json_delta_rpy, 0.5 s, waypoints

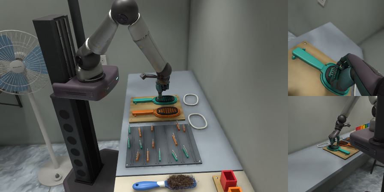R 375 162 37, 0 0 -100, -27 96 0, 23, tips 14 21 124, 15 73 125, 7 44 64, -10 41 57, -22 42 52. Base. Camera 604 -876 647, -26 83 -49, 96 27 -6

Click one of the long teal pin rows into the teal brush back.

{"arm": {"position": {"x": 29.7, "y": -62.0, "z": 38.3}, "rotation": {"roll": 0.0, "pitch": -0.1, "yaw": 0.0}, "grip": 0.34, "thumb": {"thumb_x": 0.0, "thumb_y": -7.0, "thumb_z": 0.0}, "index": {"index_x": 0.0, "index_y": 7.0, "index_z": 0.0}, "middle": {"middle_x": 0.0, "middle_y": -0.8, "middle_z": 9.5}, "ring": {"ring_x": 0.1, "ring_y": -1.1, "ring_z": 7.7}, "little": {"little_x": 0.9, "little_y": -2.5, "little_z": 6.6}}, "base": {"forward": 0.0, "left": 0.3, "turn_left": 0.0}}
